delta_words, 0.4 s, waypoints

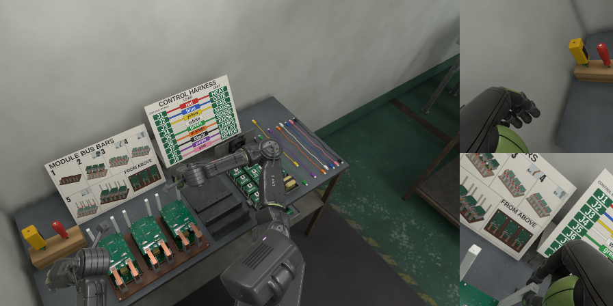R -150 1126 740, -4 100 4, -56 -6 83, 0, tips 17 37 124, 20 57 127, 7 44 67, -10 40 60, -21 39 54. L -376 958 313, 0 100 0, 99 0 -13, 65, tips 15 -6 124, 21 -87 125, 4 -87 125, -13 -87 122, -28 -90 109. Base. Camera 1339, 4 78 63, 100 -5 0

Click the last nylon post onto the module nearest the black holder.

R near 1 tipaway 0t500502499i500498500m500500499r500500499l500500499 L right 0 open 1t500500500m500500500r500500500l501500500 B500500500
